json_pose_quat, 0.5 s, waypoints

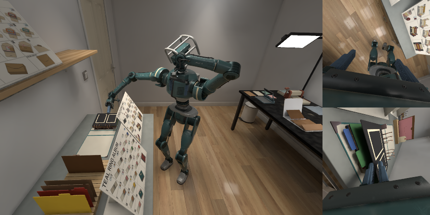R 487 -509 896, 64 62 -45, 33 31 89, 12. L 313 163 1269, 0 0 -100, 0 -100 0, 110. Base. Camera 1057 663 1649, -66 -57 -50, -66 75 2
{"right": {"position": [0.487, -0.509, 0.896], "rotation": [0.203, 0.335, 0.783, 0.484], "gripper": 0.012}, "left": {"position": [0.313, 0.163, 1.269], "rotation": [0.000, 1.000, 0.001, 0.000], "gripper": 0.110}, "base": [0.000, 0.000, 0.000]}

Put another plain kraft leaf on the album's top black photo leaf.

{"right": {"position": [0.465, -0.529, 0.946], "rotation": [0.203, 0.335, 0.783, 0.483]}, "left": {"position": [0.313, 0.163, 1.270]}, "base": [0.000, 0.000, 0.001]}
